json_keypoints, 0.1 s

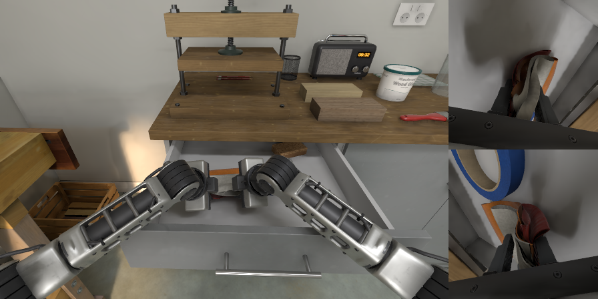R 564 -38 39, 60 29 -75, -77 -6 -64, 32. L 558 43 38, 64 -20 -75, 77 6 64, 32. Base. Head 0 35. Camera 128 0 472, 82 0 -57, 0 -100 0
{"right": {"points": [492.6, -72.8, 128.5, 584.3, -36.2, 55.4, 544.0, -39.5, 22.0]}, "left": {"points": [481.9, 66.8, 127.9, 578.3, 44.7, 55.1, 538.3, 41.8, 21.7]}, "base": [0.0, 0.0, 0.000], "head": [0.002, 0.611]}

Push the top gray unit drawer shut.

{"right": {"points": [492.8, -73.8, 129.6, 584.4, -37.1, 56.4, 544.0, -40.4, 23.1]}, "left": {"points": [481.9, 67.6, 128.9, 578.5, 45.6, 56.3, 538.5, 42.7, 22.9]}}
